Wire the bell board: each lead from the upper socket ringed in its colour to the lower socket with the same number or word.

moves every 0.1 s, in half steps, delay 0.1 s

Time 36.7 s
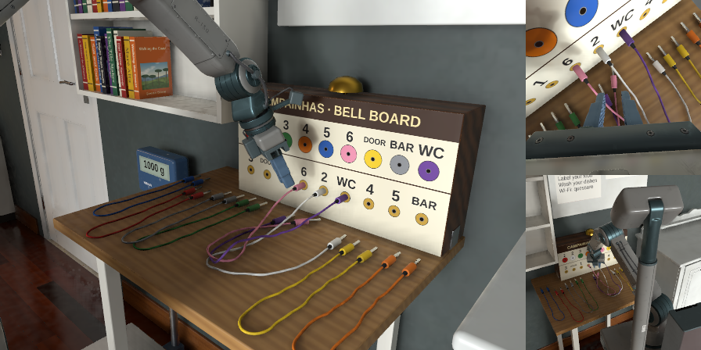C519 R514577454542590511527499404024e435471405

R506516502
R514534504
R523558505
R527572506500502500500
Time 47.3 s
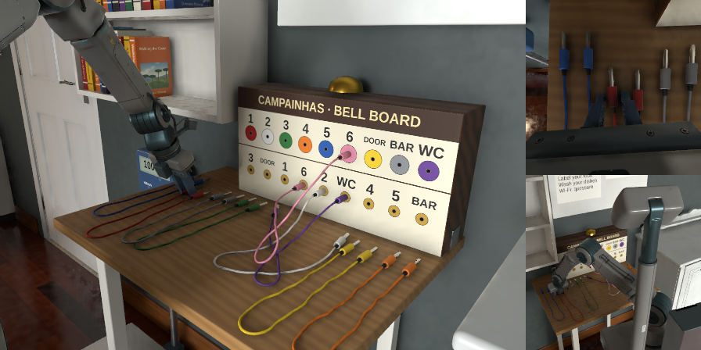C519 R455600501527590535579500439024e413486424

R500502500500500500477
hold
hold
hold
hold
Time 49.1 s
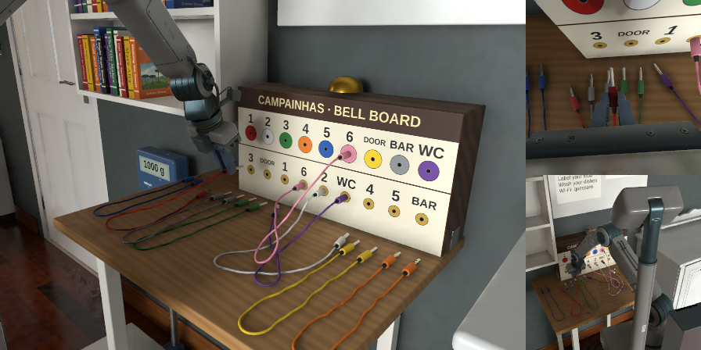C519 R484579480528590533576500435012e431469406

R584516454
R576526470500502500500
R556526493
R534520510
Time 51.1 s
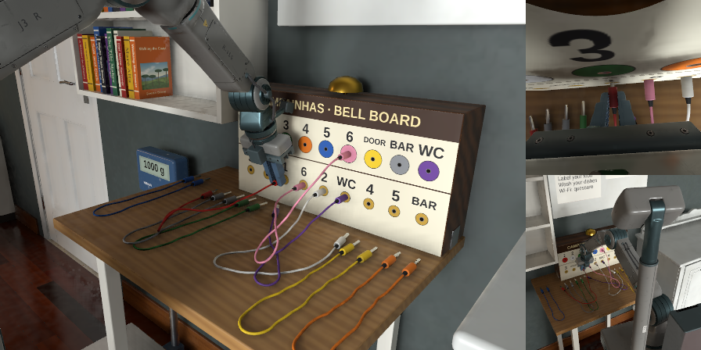C519 R512586481528591531575500433012e451485405

R513500513
R506500506
R500500500
R498500499
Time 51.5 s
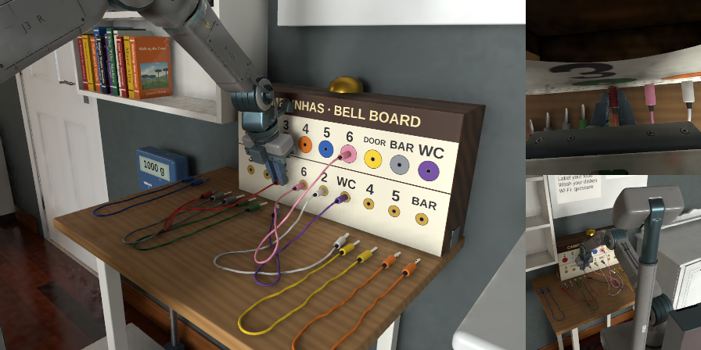C519 R512586481528591531575500433012e451485405

hold
hold
R498500499500500500512
hold
hold
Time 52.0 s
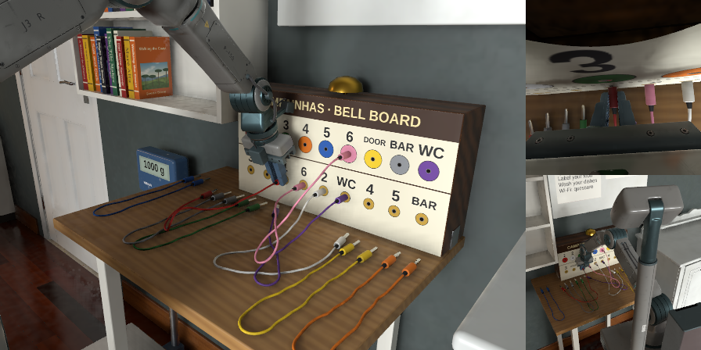C519 R511586481529590532575500433024e451484405

hold
R499492497
R494478491
R478464483
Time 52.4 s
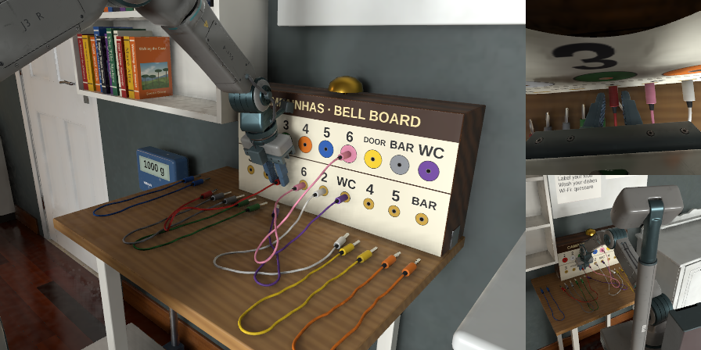C519 R511585481529590532575500433024e450482404

R458456473500502500500
R440464468500506500500
R428482468500508500500
R435496472500508500500
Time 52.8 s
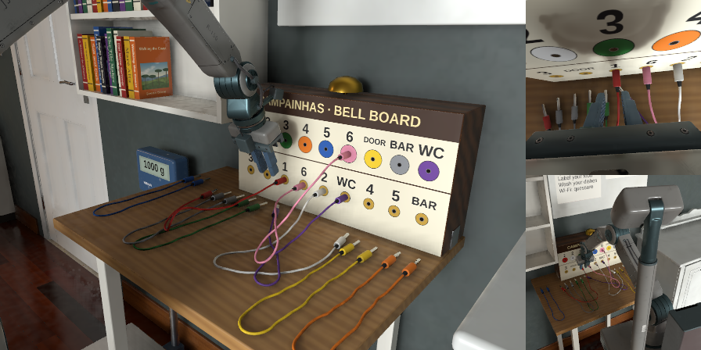C519 R501577475530590532573500431024e440470401

R453500481500506500500
R473502490
R489502495
hold
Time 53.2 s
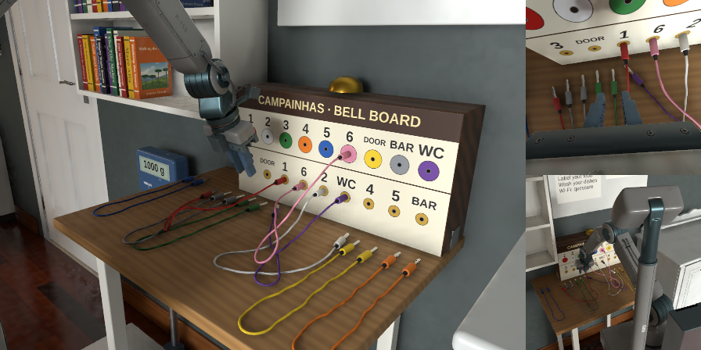C519 R492577471531590531570500429024e435466401

hold
R503516502
R507534507
R512556510
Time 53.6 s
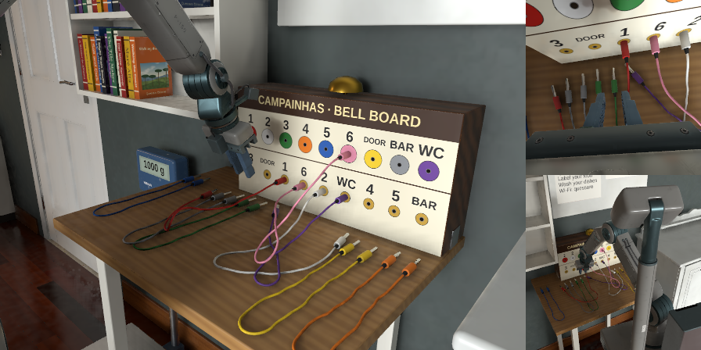C519 R492578471531590531570500429024e435467402

R514572511498502499500
R512574510
R510566511
R507550507
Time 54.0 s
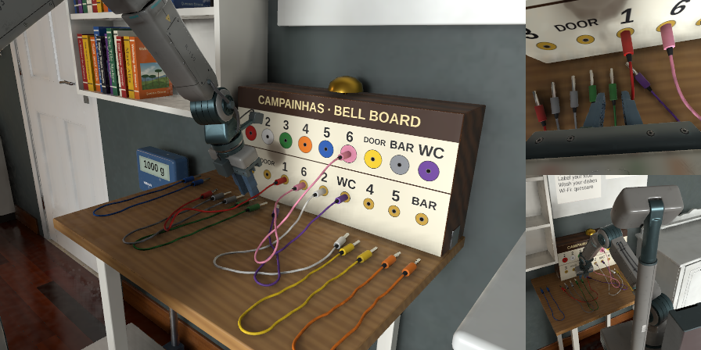C519 R495592474532590530569499428024e438477409

R505534503
R502516504
hold
hold
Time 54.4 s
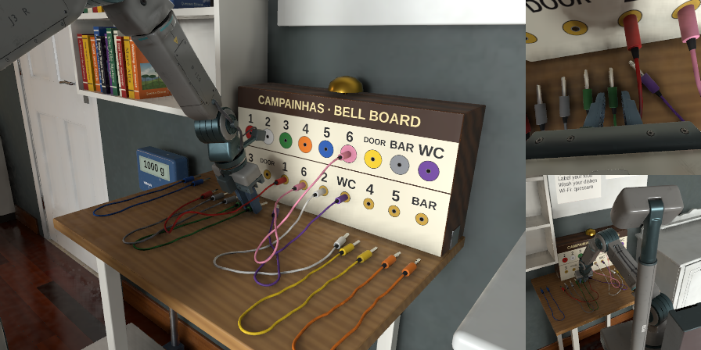C519 R496600475532590530570499428024e440483412

R500502500500500500476
hold
hold
hold
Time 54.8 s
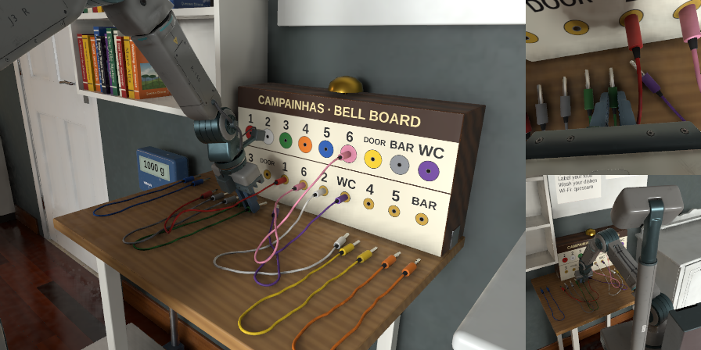C519 R496600475532590530570500428012e440483412

hold
hold
hold
hold
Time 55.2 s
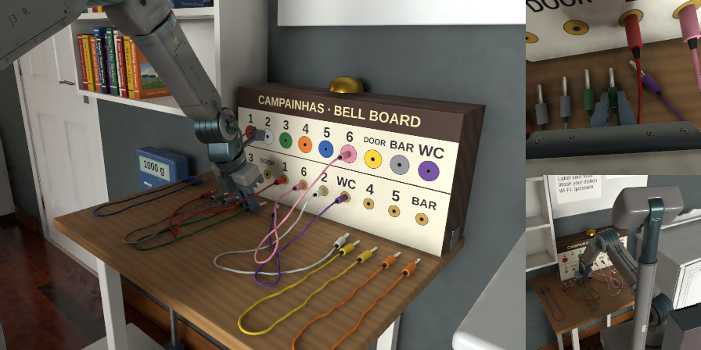C519 R496600475532590530570500428012e440483412

hold
R501486498
R499468497
R497444498500498500500
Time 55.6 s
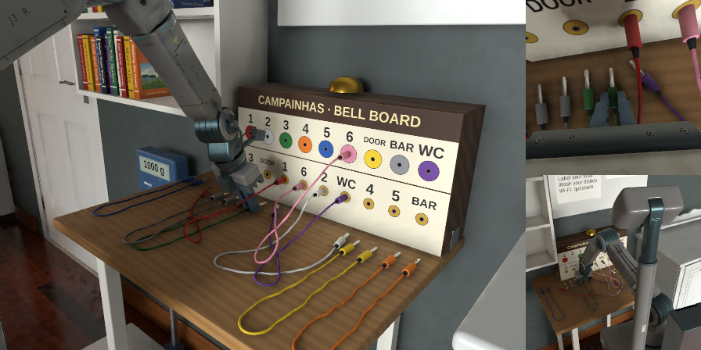C519 R496599475532590530569499428012e440482412

R495426497
R502412494502494501500
R508408491502492501500
R518406487500492500500
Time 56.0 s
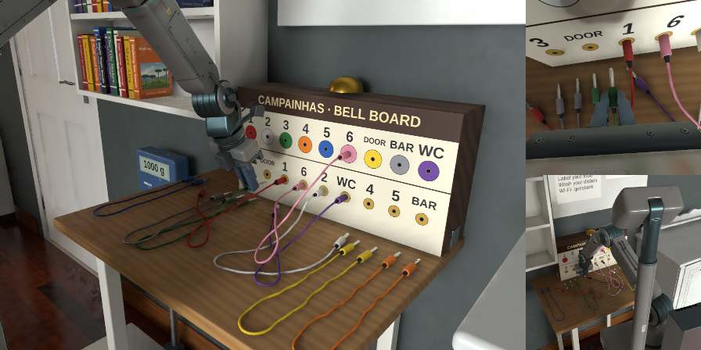C519 R495584474531590531571500430012e438472405

R523408486500494500500
R528420489500496500500
R533438497
R530470509
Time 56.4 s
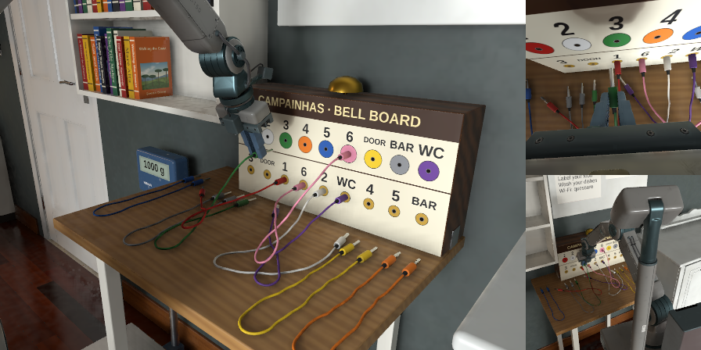C519 R501563471529590533575500433012e440463393

R523500517
hold
R505502503
hold
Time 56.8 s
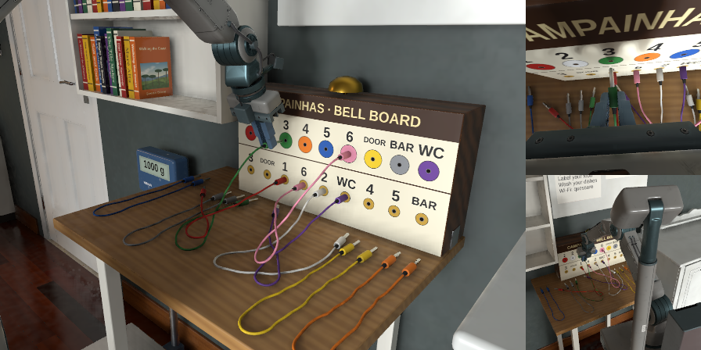C519 R505562474529590533575500433012e442465394

R500500500
hold
hold
R504500505
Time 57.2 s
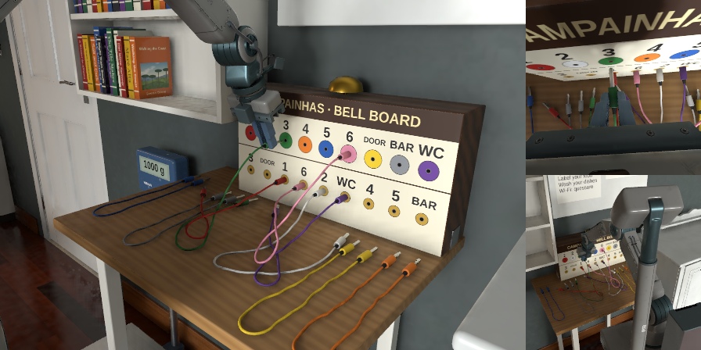C519 R505562474529590533575500433012e442465394

R509502508499500502500
R511502512
R513502513
R515500517
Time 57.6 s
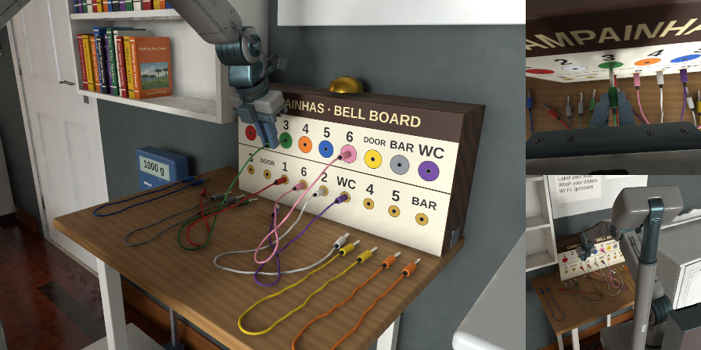C519 R507562476529590532575500433012e444468396

R518500521
R518500521
R521500523
R523500527
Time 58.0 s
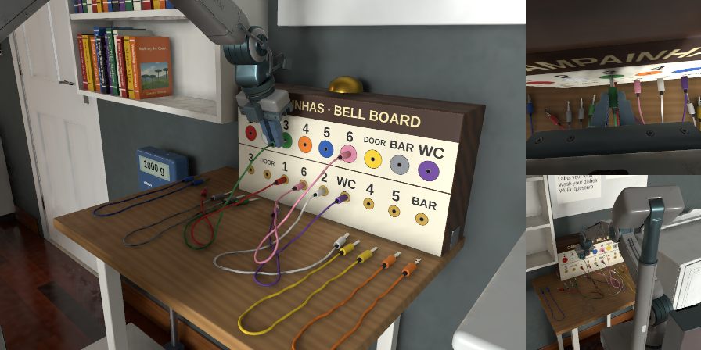C519 R510562479528591531575500433012e446472399

R526500531
R525502528
R512502515
R506502506
